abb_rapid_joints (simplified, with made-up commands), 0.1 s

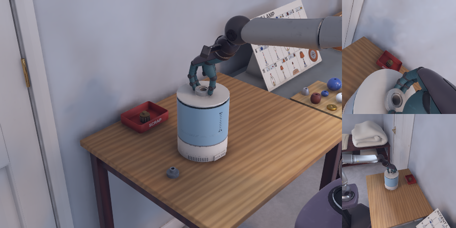R joints -23 6 -17 95 -3 43 8, 550 62 220, -1 0 -100, 100 0 -1, 38, tips 15 20 124, 24 73 125, 6 73 125, -10 42 56, -22 41 51. Torso joints 488. Base. Camera -273 967 867, 63 -59 -52, -69 -72 -2
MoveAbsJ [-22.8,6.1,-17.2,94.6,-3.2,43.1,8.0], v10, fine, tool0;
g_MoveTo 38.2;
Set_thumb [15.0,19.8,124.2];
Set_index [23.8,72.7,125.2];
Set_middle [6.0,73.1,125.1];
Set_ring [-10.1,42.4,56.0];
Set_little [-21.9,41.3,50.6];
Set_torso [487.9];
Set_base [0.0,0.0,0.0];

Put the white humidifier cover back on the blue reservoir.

MoveAbsJ [-22.8,6.3,-17.1,95.5,-3.2,42.0,8.1], v40, fine, tool0;
g_MoveTo 23.1;
Set_thumb [17.0,45.8,117.2];
Set_index [22.8,60.3,122.2];
Set_middle [5.8,60.8,121.7];
Set_ring [-10.2,42.5,55.9];
Set_little [-21.5,41.4,50.5];
